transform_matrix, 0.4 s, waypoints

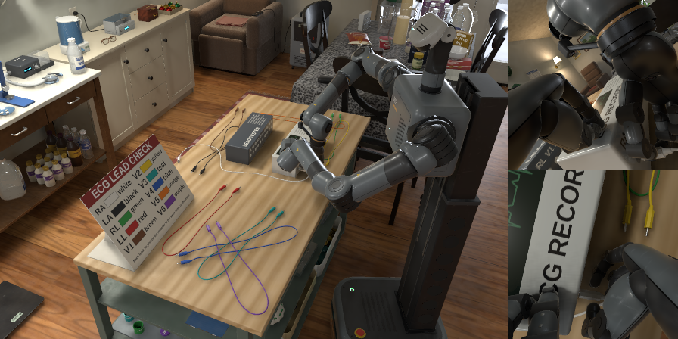R 399 -249 31, 54 46 -70, -50 -49 -71, 10, tips 16 28 107, 26 65 109, 6 44 72, -13 40 65. L 447 -272 97, -4 -56 -83, 2 83 -56, 0, tips 16 -47 121, 24 -54 126, 6 -52 125, -13 -48 121. Base. Camera 557 1325 1129, 2 -82 -57, -100 -3 0
right matrix: 0.672 -0.505 0.542 0.399 -0.740 -0.493 0.458 -0.249 0.036 -0.709 -0.705 0.031; gripper: 0.010; thumb: 0.016 0.028 0.107; index: 0.026 0.065 0.109; middle: 0.006 0.044 0.072; ring: -0.013 0.040 0.065
left matrix: -0.999 0.017 -0.039 0.447 0.036 0.827 -0.562 -0.272 0.022 -0.563 -0.826 0.097; gripper: 0.000; thumb: 0.016 -0.047 0.121; index: 0.024 -0.054 0.126; middle: 0.006 -0.052 0.125; ring: -0.013 -0.048 0.121
base: 0.000 0.000 0.000

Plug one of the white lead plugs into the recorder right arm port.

right matrix: 0.672 -0.507 0.539 0.401 -0.740 -0.492 0.459 -0.250 0.032 -0.708 -0.706 0.030; gripper: 0.003; thumb: 0.017 0.032 0.107; index: 0.025 0.059 0.109; middle: 0.006 0.044 0.075; ring: -0.013 0.040 0.067
left matrix: -0.999 0.015 -0.043 0.447 0.036 0.836 -0.547 -0.273 0.027 -0.548 -0.836 0.084; thumb: 0.017 -0.046 0.121; index: 0.023 -0.045 0.123; middle: 0.006 -0.047 0.123
